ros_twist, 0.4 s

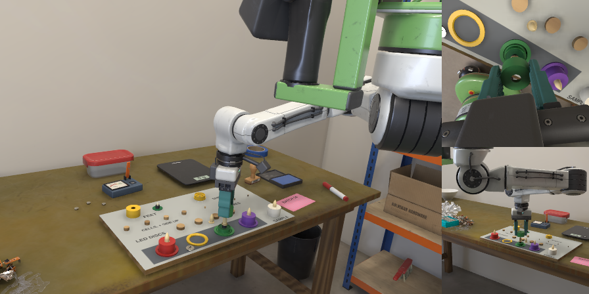R 708 -51 823, 0 0 -100, 43 -90 0, 38. Camera 247 626 1234, 56 -77 -29, -79 -60 7

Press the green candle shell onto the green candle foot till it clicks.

twist: {linear: {x: 0.000, y: 0.003, z: -0.032}, angular: {x: 0.00, y: 0.00, z: 0.00}}
gripper: {position: 0.027}
